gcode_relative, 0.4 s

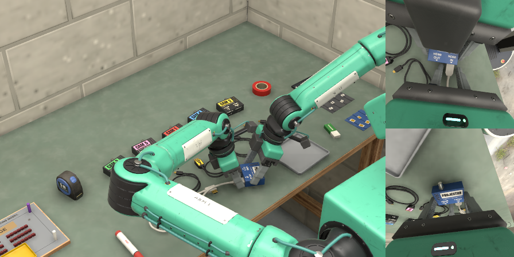R 568 -59 28, 20 35 -91, -88 47 -1, 69. L 570 -11 23, -16 -31 -94, -88 47 0, 33. Camera -372 839 1209, 63 -47 -62, -61 -79 -2

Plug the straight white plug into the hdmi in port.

T1 G91 G1 X-0.4 Y0.8 Z-0.1 A0.0 B-0.1 C-0.4 S85.3
T2 G91 G1 X0.4 Y-0.8 Z6.4 A-0.2 B0.0 C-0.4 S35.8
